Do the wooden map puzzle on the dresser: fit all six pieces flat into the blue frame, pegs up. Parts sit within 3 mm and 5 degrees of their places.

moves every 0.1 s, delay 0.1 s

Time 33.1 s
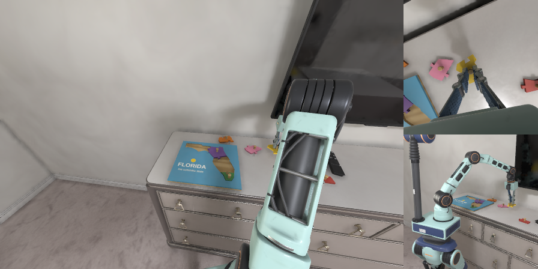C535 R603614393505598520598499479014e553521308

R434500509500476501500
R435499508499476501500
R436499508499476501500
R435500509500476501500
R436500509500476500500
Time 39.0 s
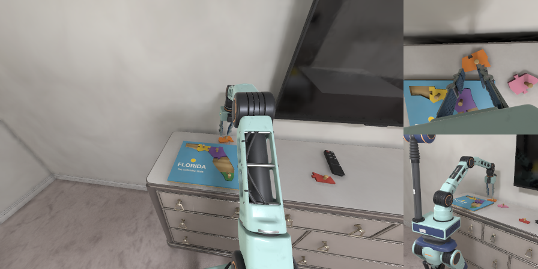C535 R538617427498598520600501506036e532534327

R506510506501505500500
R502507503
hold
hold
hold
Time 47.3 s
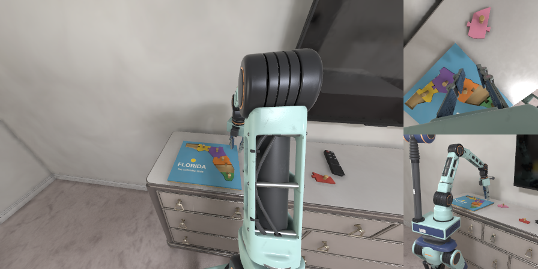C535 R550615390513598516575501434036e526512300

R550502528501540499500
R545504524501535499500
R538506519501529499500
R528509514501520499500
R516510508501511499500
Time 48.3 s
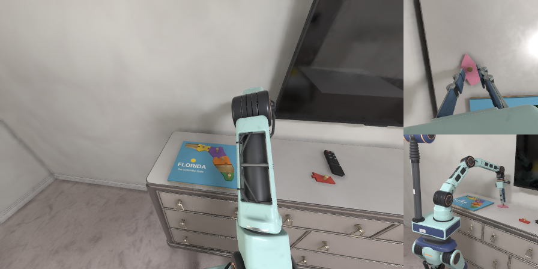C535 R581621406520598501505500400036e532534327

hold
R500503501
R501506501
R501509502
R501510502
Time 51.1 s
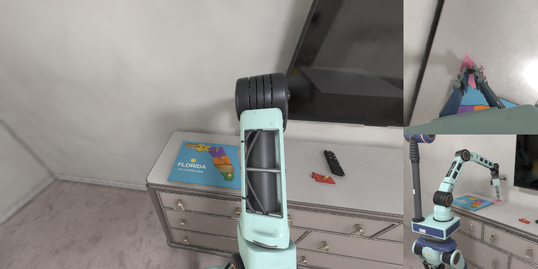C535 R567614397517598513562500421015e530516307

R469499475499453501500
R468500475499452501500
R469500476499452501500
R469500476499452501500
R469499476499453501500
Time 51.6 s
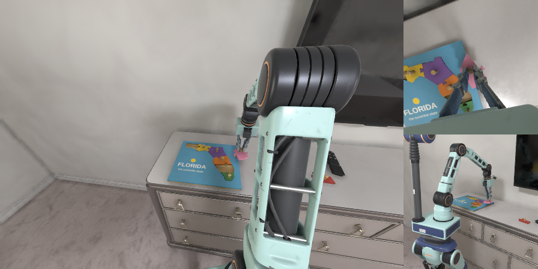C535 R552614385503598521600499491015e533509293

R469499475500452501500
R470499476500454500500
R470500476499455500500
R473500479499460500500
R480500484500468501500
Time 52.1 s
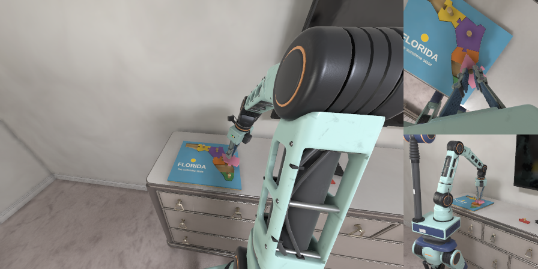C535 R534614371485598514565499576015e534505283

R487502489500478501500
R493508494499489500500
R497512498499496500500
R499514500
R501511500
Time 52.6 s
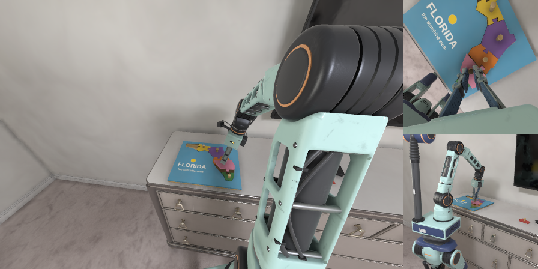C535 R528617367482598509542500591015e535505284

R501507500
R500503500
hold
R500500500
hold
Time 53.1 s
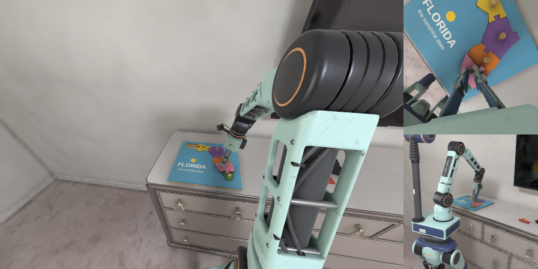C535 R528620367482598509542499591015e535506286

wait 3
R501501500501499499500
R502502500
R501502500500499500500
R501502501
R500504501
R500505500
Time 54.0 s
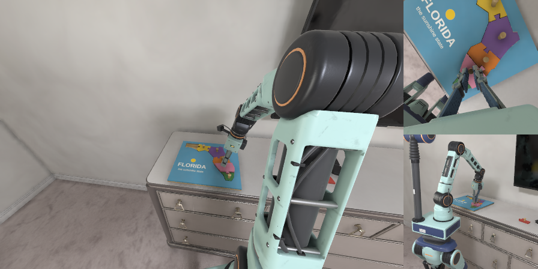C535 R529621367482598509540499592015e535506286

R500506499
R500505500
R500504500
hold
R500502500
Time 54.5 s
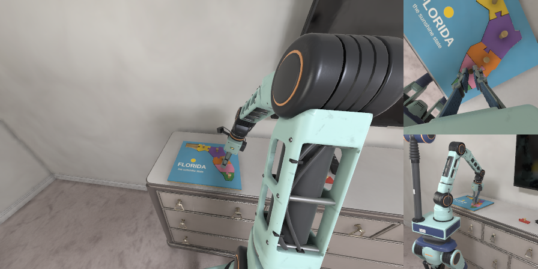C535 R529624367482598510540498591014e536507288

hold
hold
R500500500
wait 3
R500500500500500500521
hold
hold
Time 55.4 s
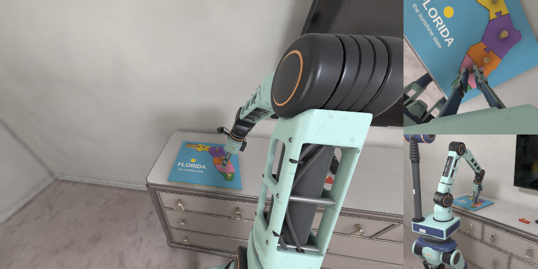C535 R529624367482598509540499591020e536507288

hold
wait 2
R500499500
R501495499
R504487498500501500500
R509478498500503499500
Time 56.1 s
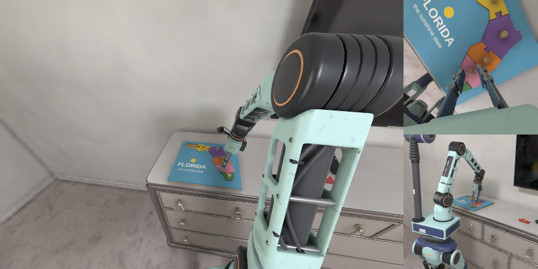C535 R529623367482598509540499592036e536506287

R519476496500509499500
R533485494499520499500
R547494494498530499500
R556500493497536498500
R562502492497540498500
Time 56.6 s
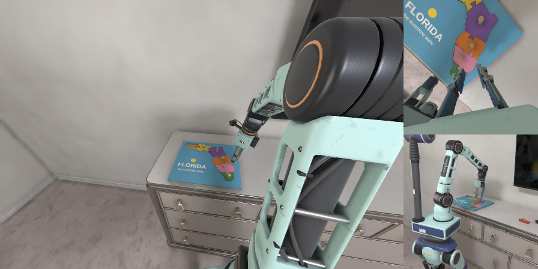C535 R544614365487598513565499576036e536504280

R564502492497541498500
R565502492497541498500
R565501492497541499500
R565502491497542499500
R564502491496542500500
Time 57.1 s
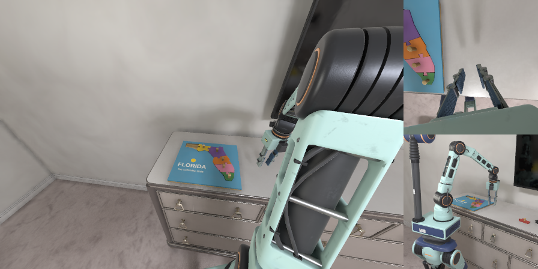C535 R583615359500599512600500500036e542507285

R563502492496541500500
R565502492497542500500
R564502491498542501500
R564501491498542501500
R563502492498540501500
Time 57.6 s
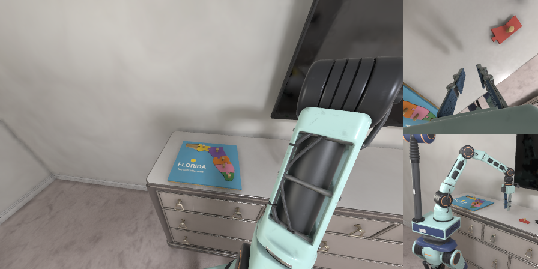C535 R618616354503600504570501428036e555516300

R562502492498540502500
R554503493499535502500
R543506494500528501500
R530509496500520500500
R517511498501511499500
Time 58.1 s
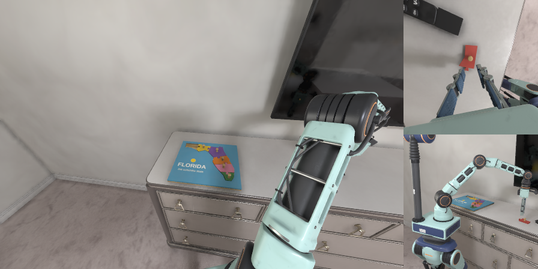C535 R645617350500600500516500401036e571530308

R508510500501505499500
R502506500
R500503500
hold
hold
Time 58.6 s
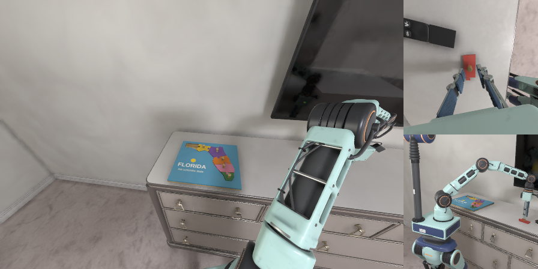C535 R650621350500600500505500400036e574534309

R500504501
R501507501
R501510502
R500511501
R500508501
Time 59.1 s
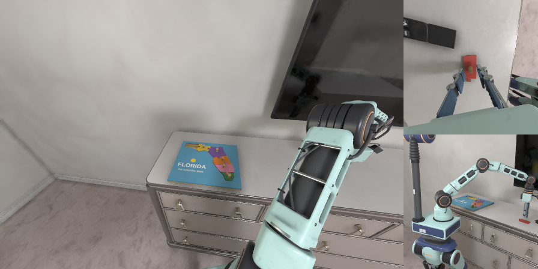C535 R650625351500600500505500400036e575535310

R500504500
hold
R500500500
hold
hold
hold
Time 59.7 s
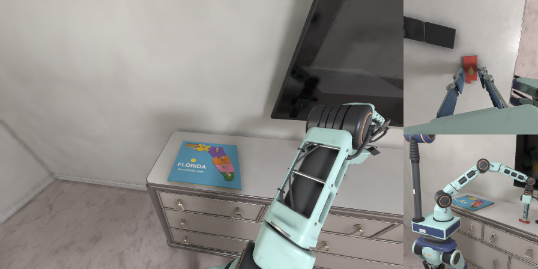C535 R650626351500600500505500400036e575535310

R500500500500500500464
hold
hold
hold
hold
hold
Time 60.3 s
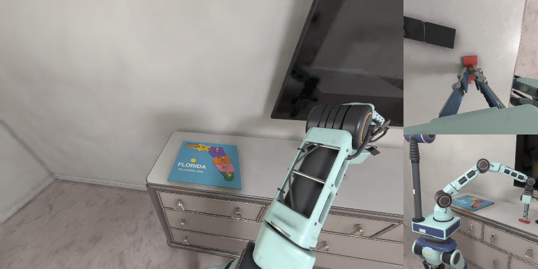C535 R650626351500600500505500400014e575535310

R500497500
R500492500
R498484501500499500500
R495475502500497500500
R484475506500491500500
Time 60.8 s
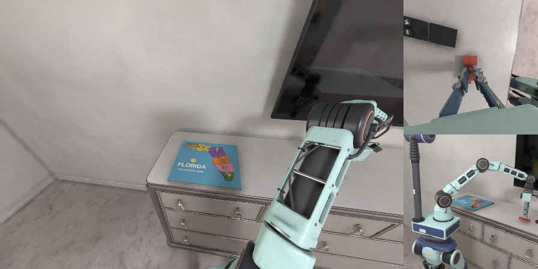C535 R650621351500600501506501400014e574534310

R468483512500482501500
R453493517499475501500
R445498521499470500500
R441499522500467500500
R438499523500466501500
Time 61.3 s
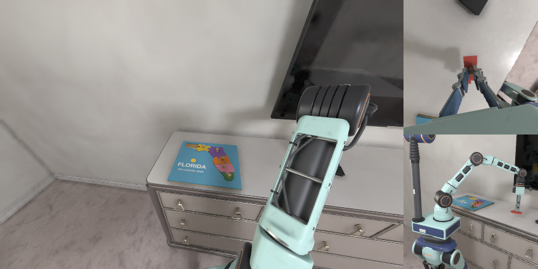C535 R628615359500600500547500412014e562524307

R439499523500466501500
R440500522500467501500
R439500522500467501500
R440499523500467501500
R439500523499466501500
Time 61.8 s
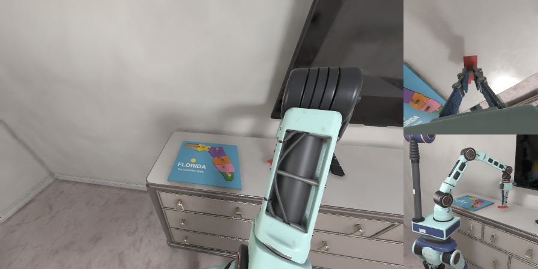C535 R594615372500600500591500458014e549516303

R439500522500466500500
R439500522500466500500
R441499522500467501500
R441500523500467501500
R439500523500467501500
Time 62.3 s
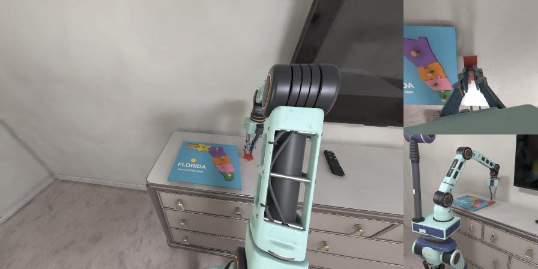C535 R561615384500600500598500522014e539515304

R440500523500467501500
R439500523500466501500
R440500522500467500500
R440499523501467500500
R439500523501466501500
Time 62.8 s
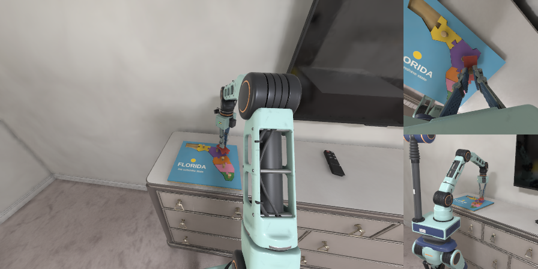C535 R527615397501600499565500576014e532520312

R440501523500467501500
R441500522500468501500
R442500522501469501500
R451500519501473500500
R462500514501479500500
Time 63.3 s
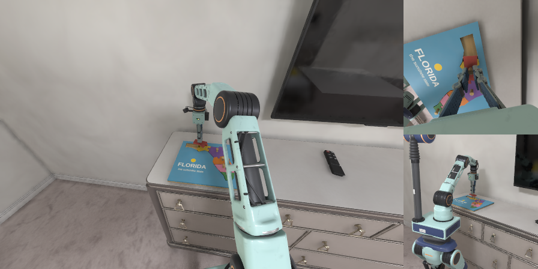C535 R495614409501600499509501600014e521533325

R473503510500485501500
R486508506500492501500
R495512503
R499513500501499500500
R500511500
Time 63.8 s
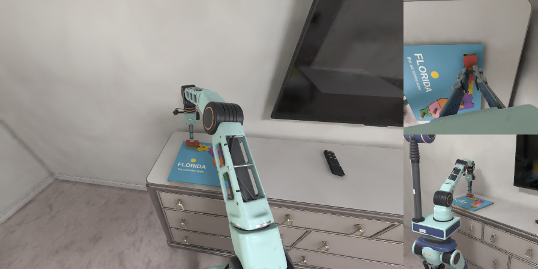C535 R484618413501600499490501599014e514542331

R500506500
R501503500
R500501500
R500500500
hold
hold
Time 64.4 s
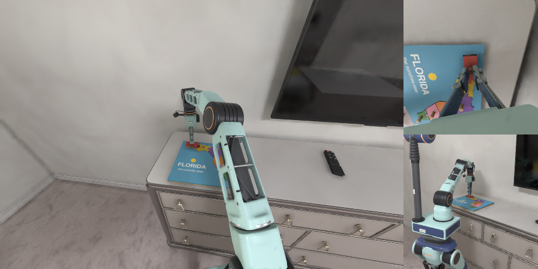C535 R484621413501600500489500599014e514542331

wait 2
R500501499500501501500
R499502499
R499503499500500501500
R500504499
R501504500
R500505500
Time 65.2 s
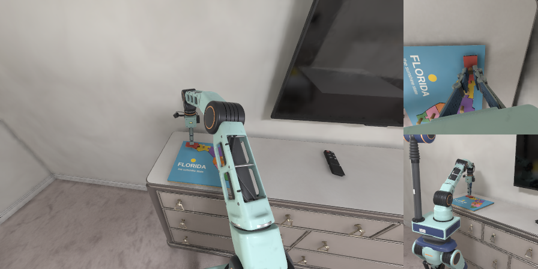C535 R484622412500600500490500599014e515541331

R499506500
R500505500
R500504500
R500503500
hold
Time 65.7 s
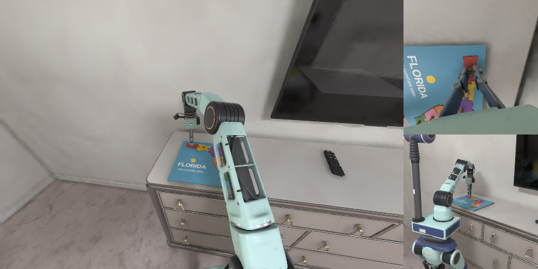C535 R484624412499600500490500599014e515542331

R500503500500500500500
hold
hold
R500500500
hold
hold
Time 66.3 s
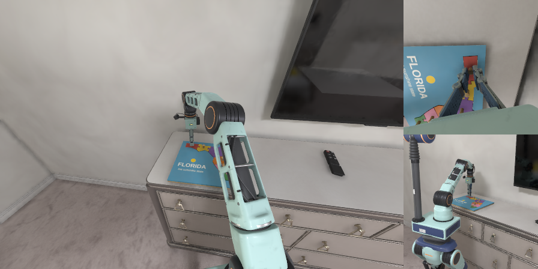C535 R484624412499600500490499599014e515542331

hold
R500501500500500500522
hold
hold
hold
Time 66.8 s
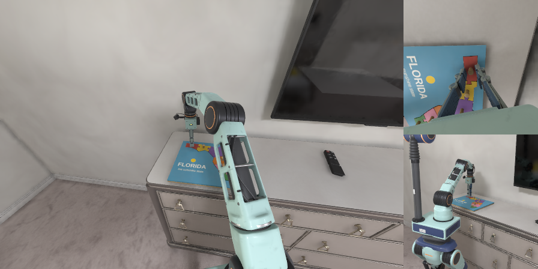C535 R484625412499600500490500599033e515542331

hold
hold
R500498500500500500524
R500494500
R500486499
R499475497
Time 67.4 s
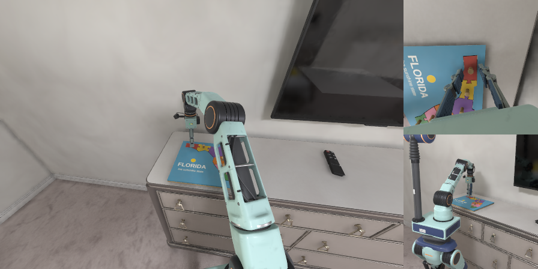C535 R484623412499600500490500599051e515541331

R499469490
R498471480
R496475470
R495475462
R494475458
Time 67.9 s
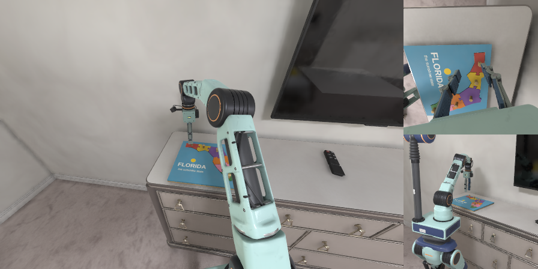C535 R483608402499600501490499599060e517531322

R495477459
R495479463
R496483471
R497488479
R498494488
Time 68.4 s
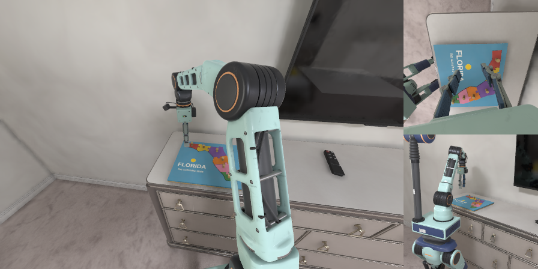C535 R480597382499600501490499599060e519515305

R499497495
hold
hold
hold
hold
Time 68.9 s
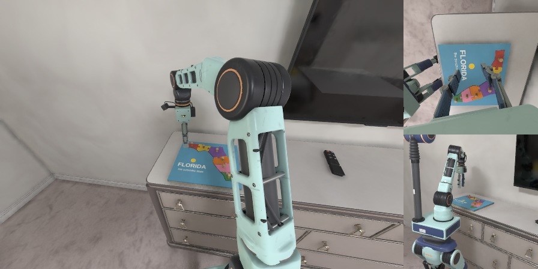C535 R480595380499600500490499599060e519514302

hold
hold
hold
hold
hold
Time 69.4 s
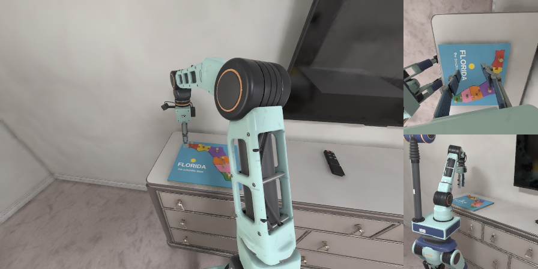C535 R480595380499600500490500599060e519514302

done
